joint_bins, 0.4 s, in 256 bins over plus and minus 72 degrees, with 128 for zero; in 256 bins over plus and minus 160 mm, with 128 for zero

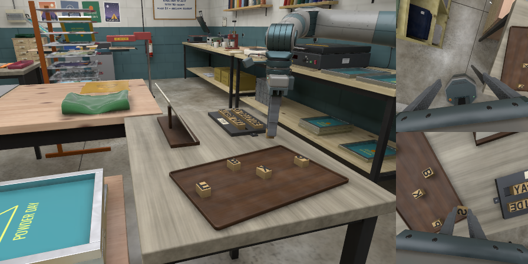R joints 49 98 -54 122 -89 82 -105, 382 -553 71, 2 0 -100, -75 -66 -1, 31. L joints 101 3 -82 85 -80 99 -97, 565 -98 219, 0 0 -100, 0 -100 0, 128. Torso joints 682. Base. Camera 1047 -86 361, -59 -72 -35, -77 64 -1

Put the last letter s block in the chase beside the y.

131 144 113 116 132 110 163 2 128 128 128 128 128 128 128 255 128 128 128 128
